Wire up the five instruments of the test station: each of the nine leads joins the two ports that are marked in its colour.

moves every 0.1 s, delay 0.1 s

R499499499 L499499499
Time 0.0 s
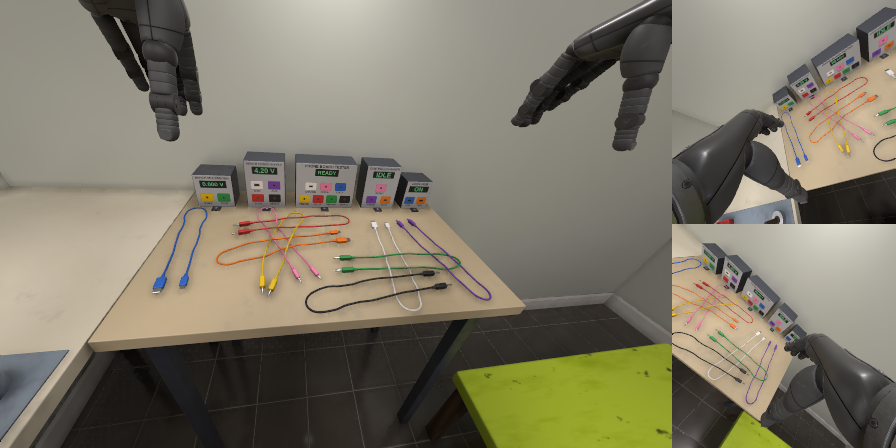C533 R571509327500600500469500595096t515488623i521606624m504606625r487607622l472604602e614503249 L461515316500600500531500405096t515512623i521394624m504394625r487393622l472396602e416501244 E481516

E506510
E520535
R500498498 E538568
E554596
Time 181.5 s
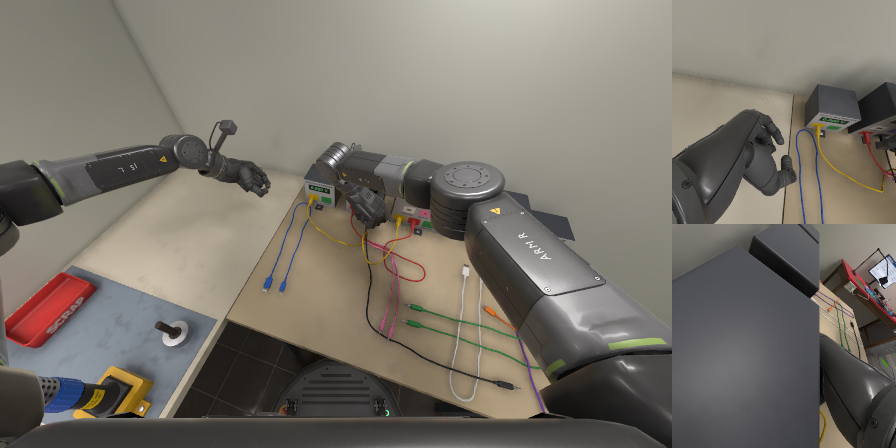C553 R523638359499600504590502457005t518533607i518562607m507544570r490541562l478539558e551567312 L453618368564574477506466406008t518470607i518436608m507456575r490460566l479461559e386554290 E500550

R509475476501499500500t499500500m500500502r500500502e531476504
R520482465i500499500m500500502r500500502e542469502
R531490456502498500500r500500502e549468498
R537497452m500500502e548475494
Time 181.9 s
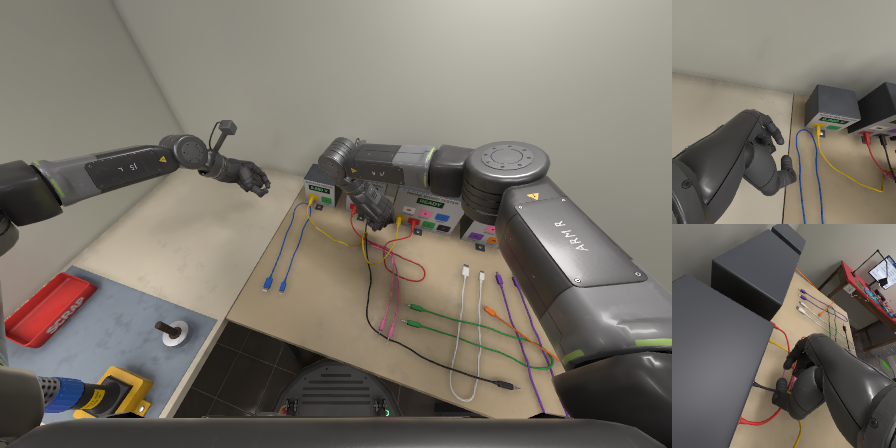C553 R529631348499600506591503458006t518532607i518562608m507544573r490541564l479539560e568555313 L453618368564574477506466406008t518470607i518436608m507456575r490460566l479461559e386554290 E500550

R539498454501499500500r500499501e546482490
R541501456501498499500r500499501
R543502459502498499500
R546504464502498500500
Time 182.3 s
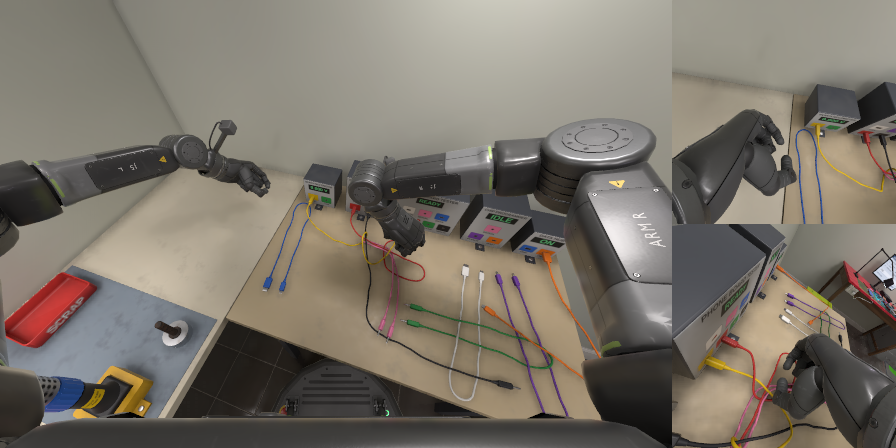C552 R543630331500600509592504460005t518532607i518561608m507544574r490540566l479539560e582550309 L453618368564574477506466406008t518470607i518436608m507456575r490460566l479461559e386554290 E500550

R549506468502498500500
R550510472502498500500
R550512476
R548512480501499499500
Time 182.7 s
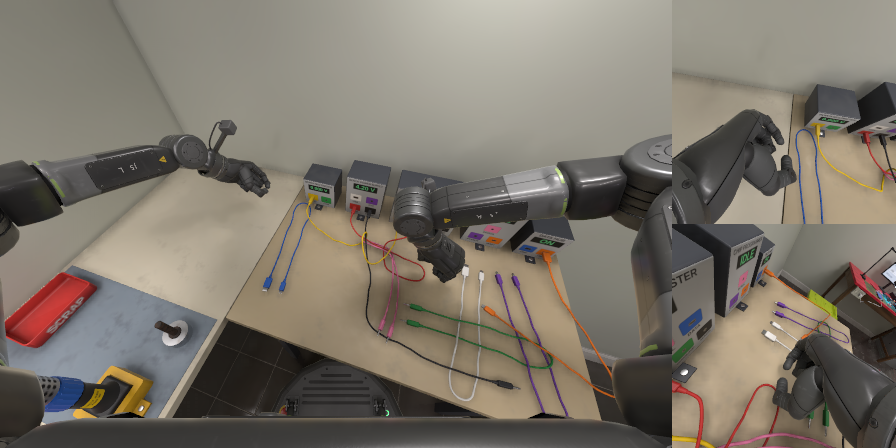C552 R562633318499599513593505464005t518532607i518561608m507544574r490540566l479539560e602549300 L453618369564574477506466406008t518470607i518436608m507456575r490460566l479461559e386554290 E500550

R541510485502498499500
R529507490
R518504494
R508501497
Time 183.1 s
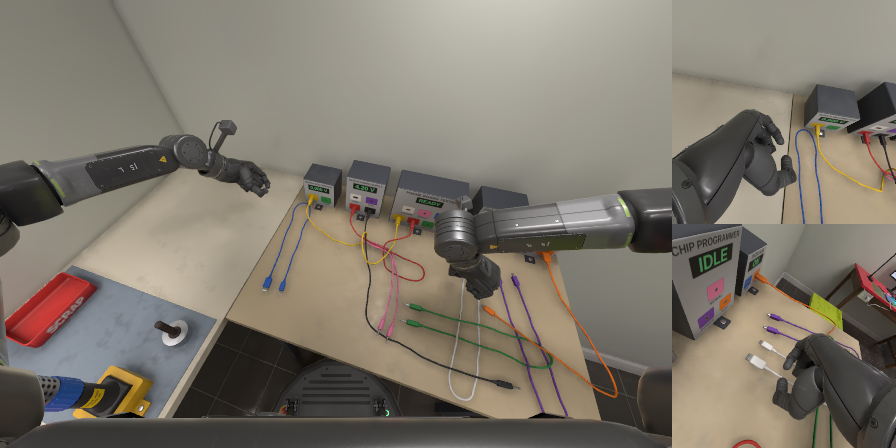C552 R579638312499599515594506466005t518532607i518561608m507544574r490540566l479539560e615551288 L452618369563574477506466406008t518470607i518436608m507456575r490460566l479461559e385554290 E500550

hold
hold
hold
R501502503500501500500
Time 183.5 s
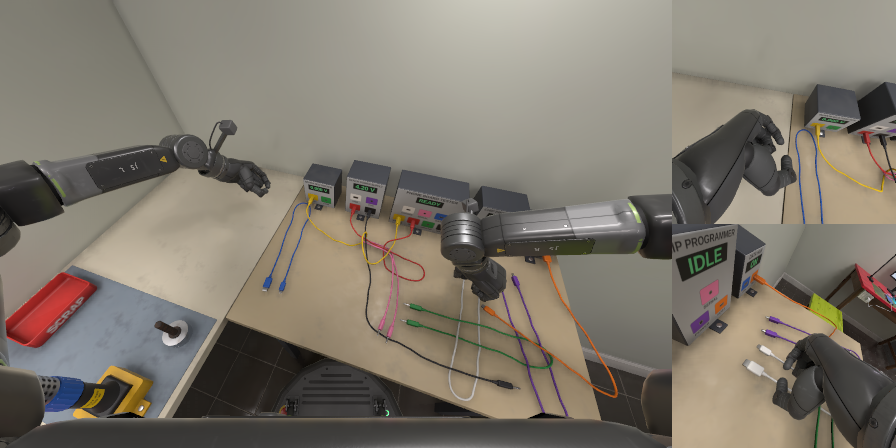C552 R581638311500599515594505466005t518532607i518561608m507544574r490540566l479539560e617551287 L453618369563574477506466406008t518470607i518436608m507456575r490460566l479461559e386554290 E500550

R502506507500502500500
R502510510500504500500
R502513510501504500500
R501514507501503500500
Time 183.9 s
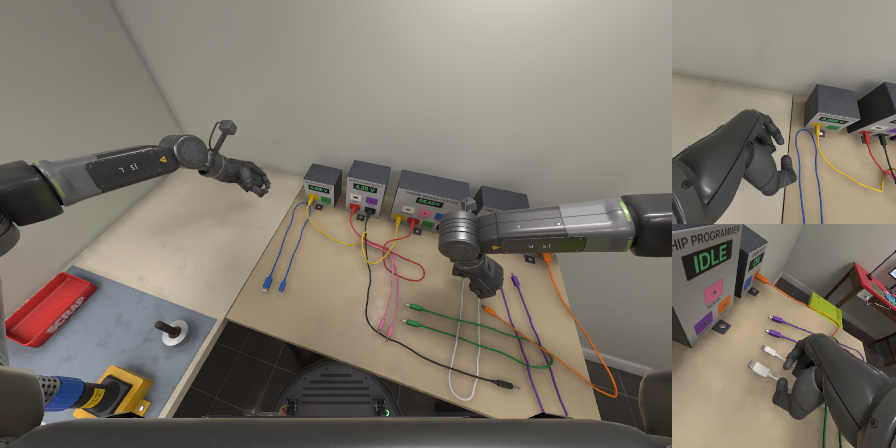C552 R582642315500599514592505462005t518532607i518561608m507544574r490540566l479539560e615553289 L452618369563574477506466406008t518470607i518436608m507456575r490460566l479461559e385554290 E500550

R501513502
R500509500
R500505499
R500502499
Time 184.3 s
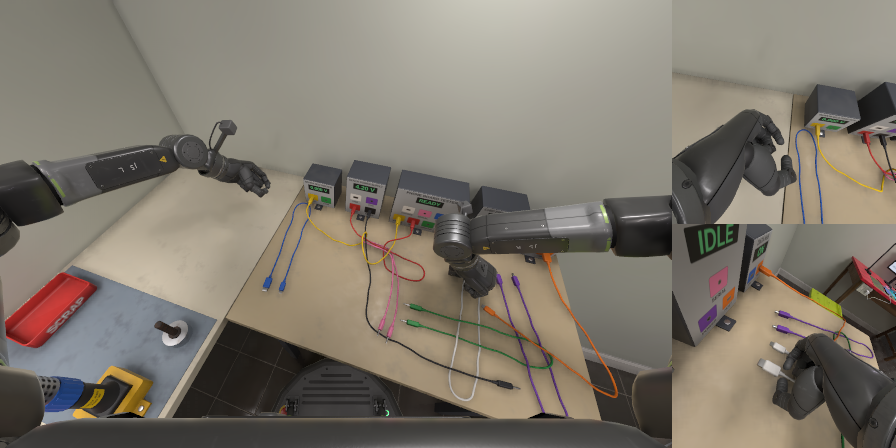C552 R582647316501599515592505460005t518532607i518561608m507544574r490540566l479539560e613555290 L453618369563574477506466406008t518470607i518436608m507456575r490460566l479461559e385554290 E500550

hold
hold
Rt500503500i500497500
Rt500505500i501495500
hold
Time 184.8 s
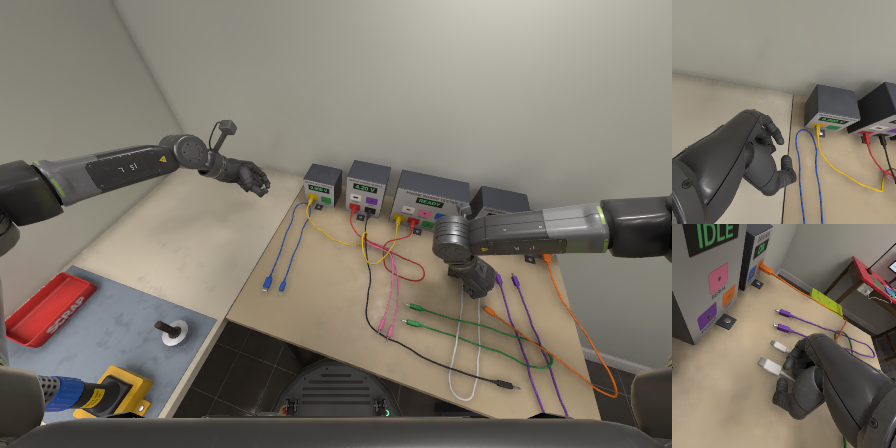C552 R582647316501599515592505460003t518534607i518560608m507544574r490540566l479539560e613555290 L453618369563574477506466406008t518470607i518436608m507456575r490460566l479461559e386554290 E500550

Ri501495500
Ri500495500
Rt500501499i500495500
Rt500500499i500498499
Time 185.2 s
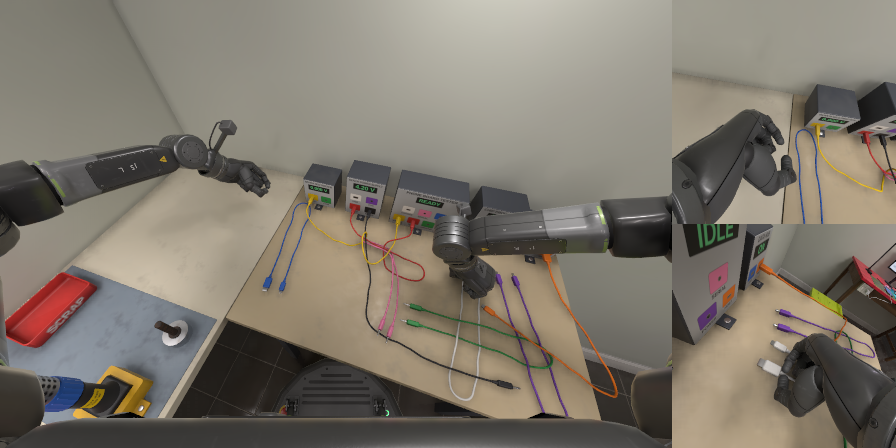C552 R582647316501599515592505460000t518537607i519555608m507544574r490540566l479539560e613555290 L453618369563574477506466406008t518470607i518436608m507456575r490460566l479461559e386554290 E500550

Rt501507496i502493496m500499498r500500498l500500498
Rt502513493i503488493m500500497r500500497l500500497
Rt502513493i502488493m500500497r500500497l501500497
Rt502513492m500500497r500500497l501500497
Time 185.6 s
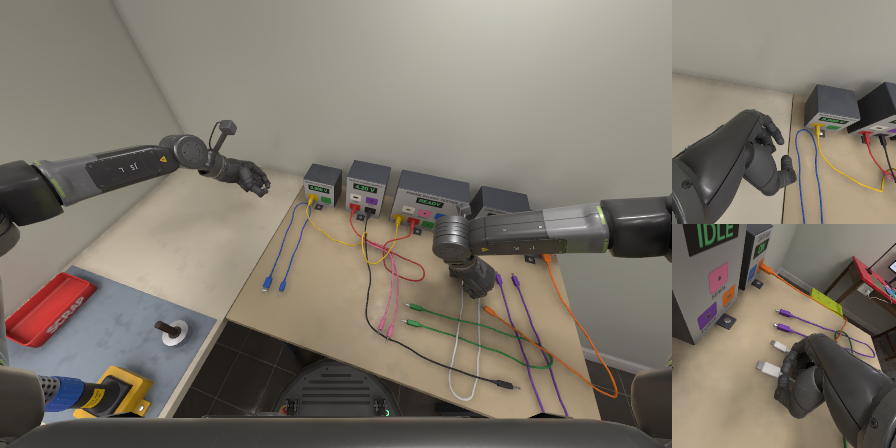C552 R582647316501599515592505460000t518537606i519552607m507544572r490540564l479539558e613555290 L453618369563574477506466406008t518470607i518436608m507456575r490460566l479461559e385554290 E500550

Rt502514492i503488492m500500497r500500497
Rm500500497r500500497l500500498
Rm500500497r500500497l500500498
R500498500
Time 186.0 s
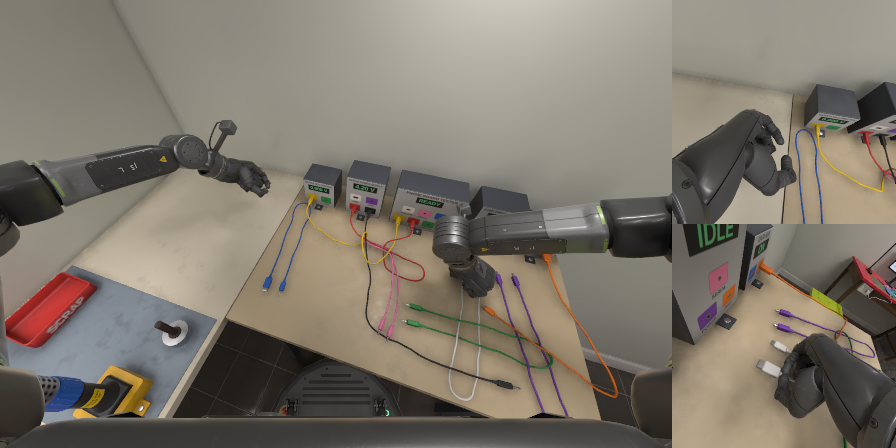C552 R582647316501599515592505460000t517538606i519552607m507544568r490540560l479539555e613555290 L453618369563574477506466406008t518470607i518436608m507456575r490460566l479461559e385554290 E500550

R500496500m500500497r500501497l500501498
R500493499
R500488499m500500497l500501498
R500483499
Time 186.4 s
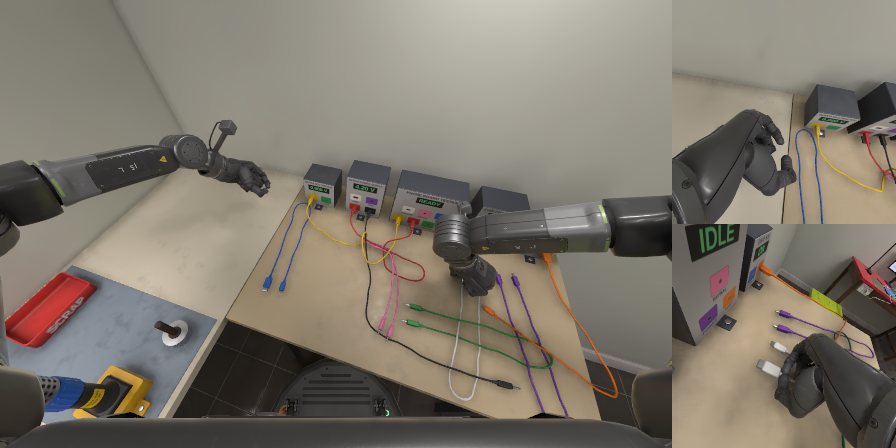C552 R582646316501599515592505460000t517538606i519552607m507544565r490541557l479540553e614555289 L453618369563574477506466406008t518470607i518436608m507456575r490460566l479461559e385554290 E500550

R500484499i503487492m500501498r500501499l500501499
R500488499
R500493499
Rt502515491r499502499l500501500
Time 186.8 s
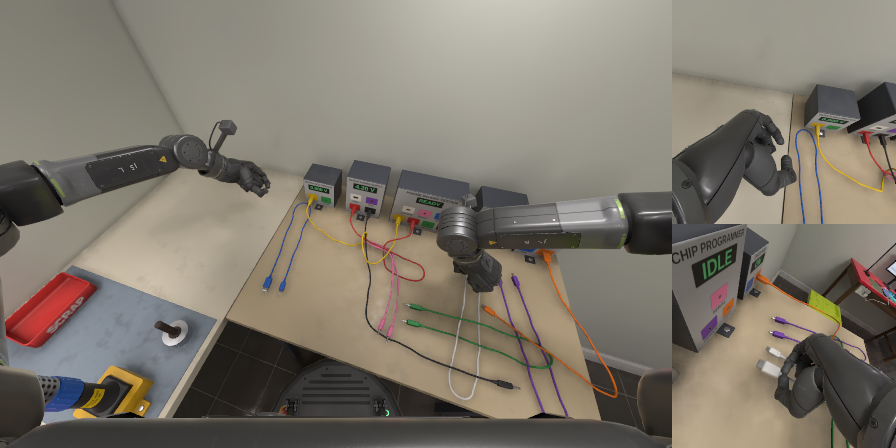C552 R582640316501599515592506460000t517537607i519551608m507545563r490542556l478541551e615552288 L453618369563574477506466406008t518470607i518436608m507456575r490460566l479461559e385554290 E500550

hold
hold
hold
hold
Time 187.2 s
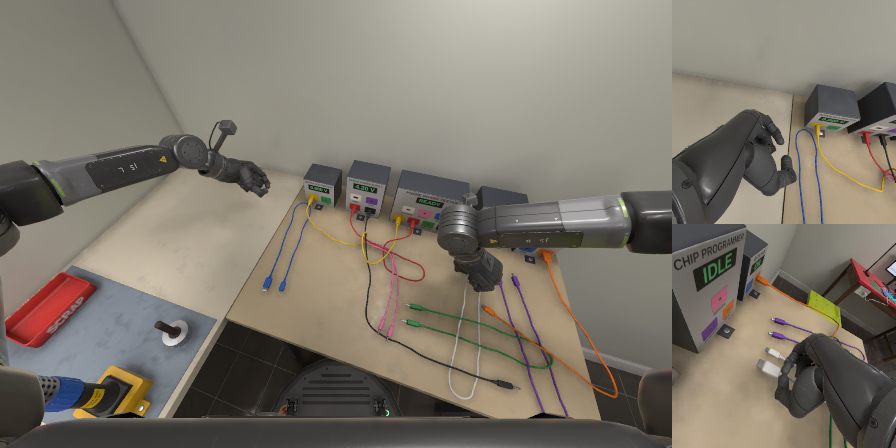C552 R582640316501599515592505460000t517538607i519552608m507545563r490543556l478542551e615552288 L452618369563574477506466406008t518470607i518436608m507456575r490460566l479461559e385554290 E500550

hold
R499500499
hold
hold
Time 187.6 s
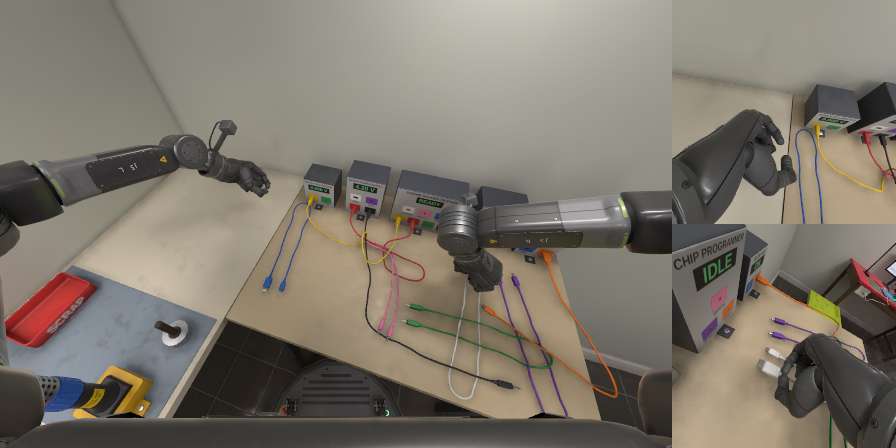C552 R582640316501599515592505460000t517538607i519552608m507545563r490543556l478542551e615552288 L453618369563574477506466406008t518470607i518436608m507456575r490460566l479461559e385554290 E500550

hold
R493497502501498500500
R484495505501494500500
R470491510502489499500
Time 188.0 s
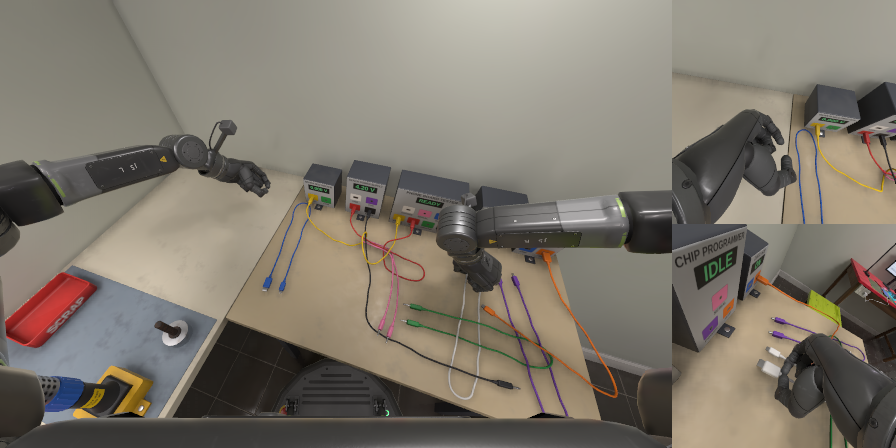C552 R580639317500599516592506462000t517538607i519552608m507545563r490543556l478542551e613552290 L452618369563574477506466406008t518470607i518436608m507456575r490460566l479461559e385554290 E500550

R458488515504485498500
R451486517505483499500
R448486517504482499500
R448487517504483500500
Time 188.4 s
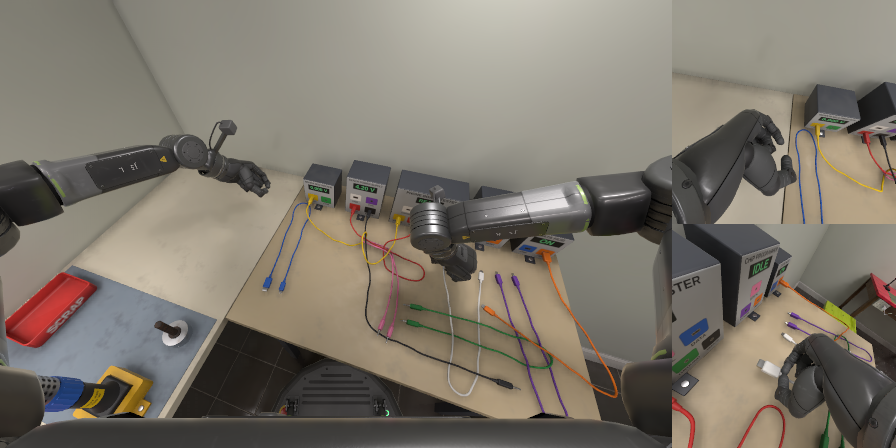C552 R562635323498598520598505484000t517538607i519552608m507545563r490543556l478542551e600551301 L453618369563574477506466406008t518470607i518436608m507456575r490460566l479461559e386554290 E500550

R448488517504484500500e458494523
R447488517504486500500
R447489516504488500500
R447491515503490501500
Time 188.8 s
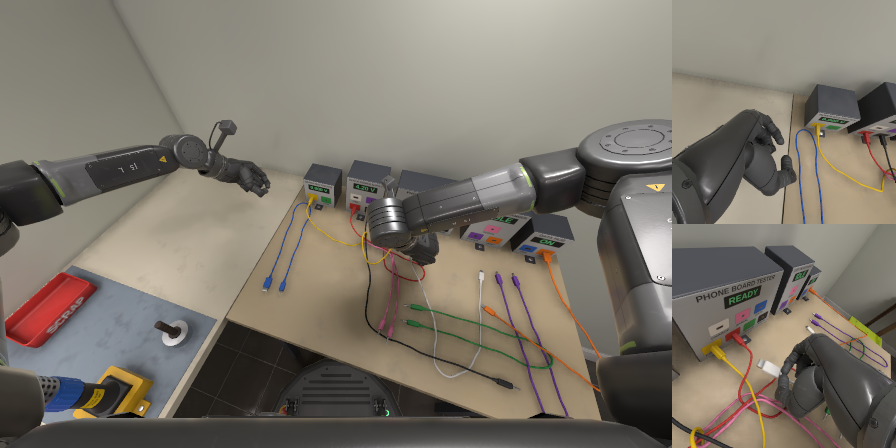C552 R543631330494597524600505504000t517538607i519552608m507545563r490543556l478542551e587549308 L453618369563574477506466406008t518470607i518436608m507456575r490460566l479461559e386554290 E500550

R447493514503492501500t501511494i502490494
R447495513502495500500t501507496i501493496
R447495513
R445496514500502500500t501508496
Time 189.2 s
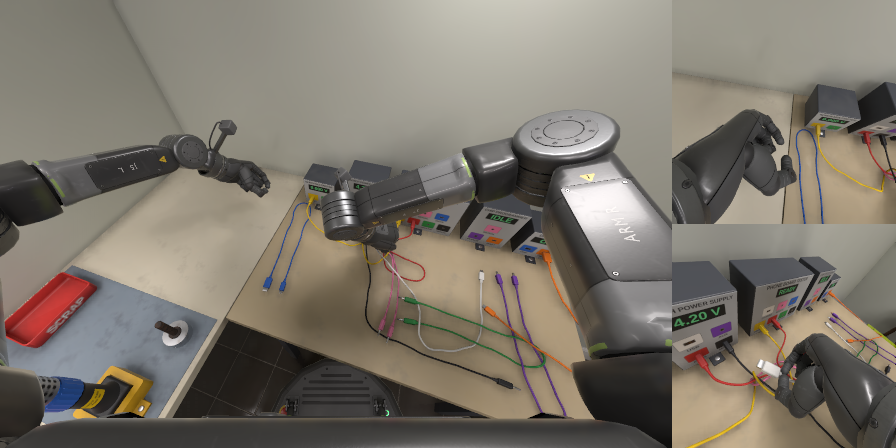C552 R520628337491596527599504515000t517538607i519552608m507545563r490543556l478542551e568550313 L453618368564574477506466406008t518470607i518436608m507456575r490460566l479461559e386554290 E500550

R449496514499508500500t502509495i502492495
R467497512495517500500t502511495i502491494e460522498
R489497510492524501500t502512494i503489493e481532496
R509499507492525501500t502513493i503488492e495526497
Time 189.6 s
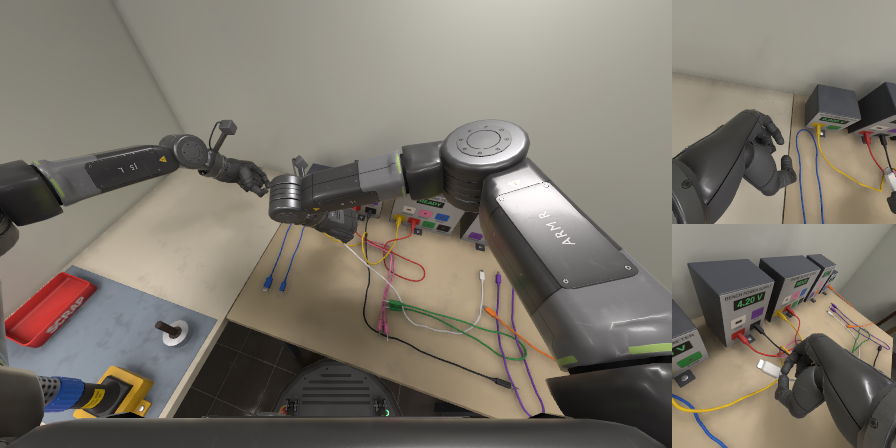C552 R500626343495597525600504503000t517538607i519552608m507545563r490543556l478542551e548555314 L453618368564574477506466406008t518470607i518436608m507456575r490460566l479461559e386554290 E500550

R518499504493523502500t502515491i503487491
R516499501495516502500t502514492i503488492
R510499500497510501500t502509495i502491495
R505499499t501507496i501493496
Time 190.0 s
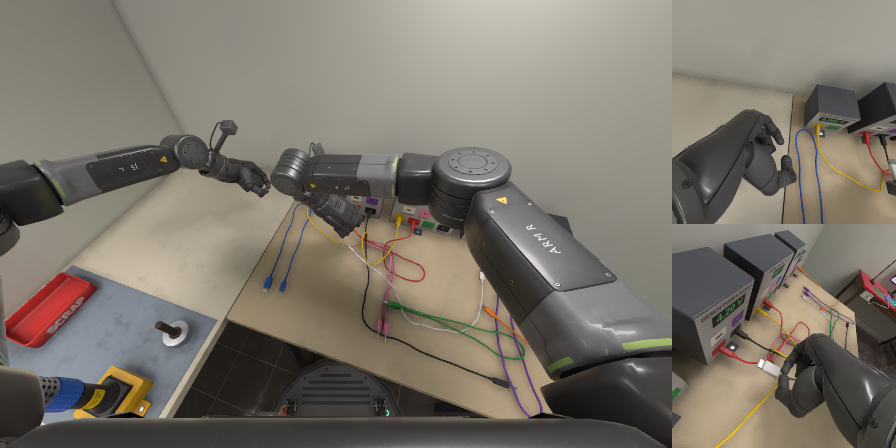C552 R504627344499599515596505471000t517538607i519552608m507545563r490543556l478542551e548562313 L453618368563574477506466406008t518470607i518436608m507456575r490460566l479461559e386554290 E500550

hold
Rt501508496
hold
hold
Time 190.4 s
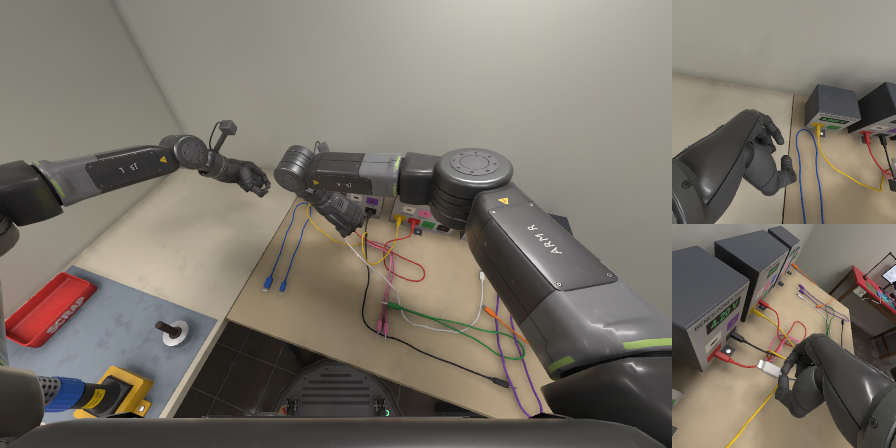C552 R506627345500599513595504468000t517538607i519552609m507545563r490543556l478542551e548563313 L453619368564574477506466406008t518470607i518436608m507456575r490460566l479461559e386554290 E500550

hold
hold
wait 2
R503499504498502500500
R504500509495504499500
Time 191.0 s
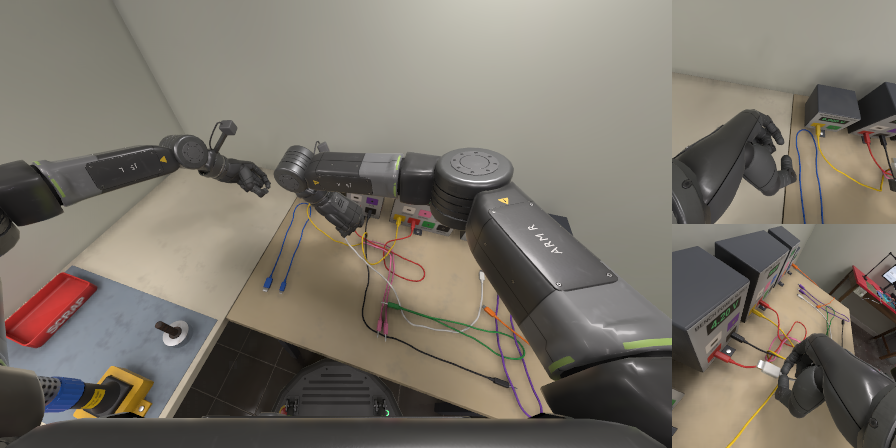C552 R506627345500599513595504468000t517538607i519552609m507545563r490543556l478542551e548563313 L453618368564574477506466406008t518470607i518436608m507456575r490460566l479461559e386554290 E500550

R505502514492505499500
R506503517491505499500
R506502515494504499500
R506501511
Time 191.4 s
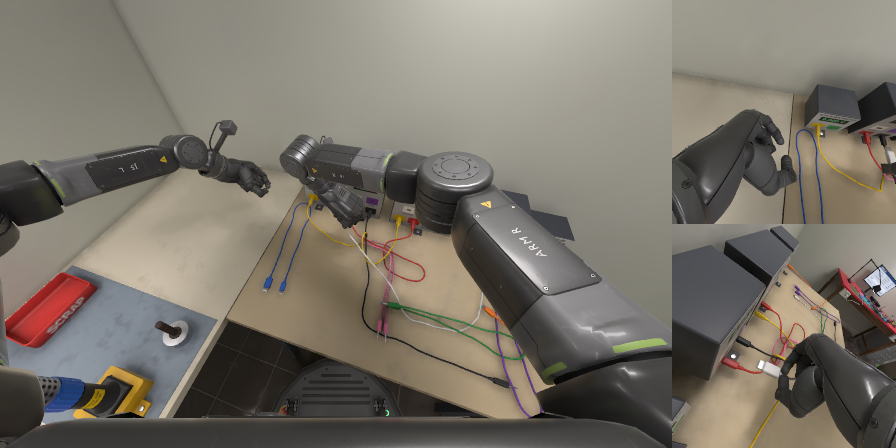C552 R508628351503600501592498460000t517538607i519552609m507545563r490543556l478542551e540564311 L453619368564574477506466406008t518470607i518436608m507456575r490460566l479461559e386554290 E500550

R504500506
hold
hold
hold
R504500505501500501500
